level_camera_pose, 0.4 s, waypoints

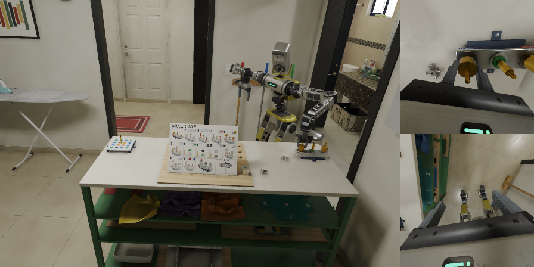R 379 665 2052, 0 100 0, -43 0 90, 110. L 728 847 1569, 0 100 0, 96 0 -28, 40. Base. Camera 927, 1 44 90, 100 -3 0
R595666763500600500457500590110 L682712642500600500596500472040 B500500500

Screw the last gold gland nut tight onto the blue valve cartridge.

L682712642500600500582500443032
